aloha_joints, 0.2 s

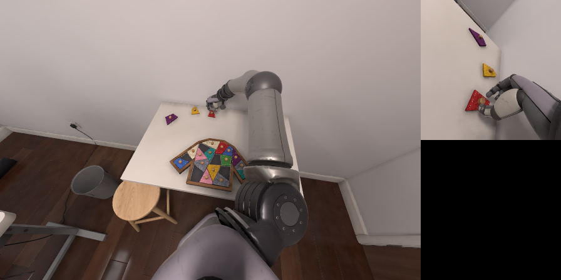R joints 115 45 -1 59 28 -36 -87, 557 -439 33, 0 0 -100, 94 35 0, 11, tips 13 23 104, 13 55 106, 5 36 62, -8 33 55. Torso joints 721. Base. Head -40 55. Camera 106 -48 602, 43 -36 -82, -64 -77 0
[2.015, 0.790, -0.011, 1.034, 0.488, -0.631, -1.511, 0.13, 0.013, 0.023, 0.104, 0.013, 0.055, 0.106, 0.005, 0.036, 0.062, -0.008, 0.033, 0.055, 0.721, 0.000, 0.000, 0.000, -0.699, 0.967]

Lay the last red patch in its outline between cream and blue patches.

[1.971, 0.789, 0.008, 1.016, 0.517, -0.623, -1.537, 0.05, 0.013, 0.027, 0.104, 0.014, 0.049, 0.106, 0.005, 0.036, 0.062, -0.008, 0.033, 0.054, 0.721, 0.000, 0.000, 0.000, -0.697, 0.967]
